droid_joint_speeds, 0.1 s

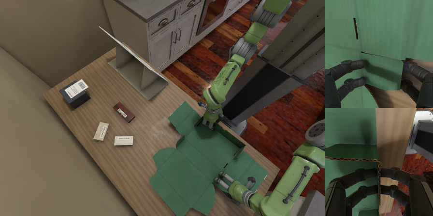R joints -8 -27 44 79 60 -121 -127, 380 -78 858, -7 30 -95, -100 1 7, 0, tips 18 -8 130, 18 6 130, -18 6 131, -18 -8 131. L joints 5 26 24 24 53 -94 -75, 585 138 819, -2 -42 -91, 5 91 -42, 46, tips 18 31 130, 18 -31 130, -18 -32 131, -18 31 130. Torso joints 810. Base. Camera 767 -116 1625, -31 -27 -91, -69 73 2

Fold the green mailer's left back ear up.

[0.00, 0.00, 0.00, 0.00, 0.00, 0.00, 0.00, 1.00, 0.000, 0.000, 0.000, 0.000, 0.000, 0.000, 0.000, 0.000, 0.000, 0.000, 0.000, 0.000, -0.02, 0.00, -0.01, 0.00, 0.00, 0.01, 0.01, 0.63, 0.000, 0.000, 0.000, 0.000, 0.000, 0.000, 0.000, 0.000, 0.000, 0.000, 0.000, 0.000, 0.000, 0.000, 0.000, 0.00]
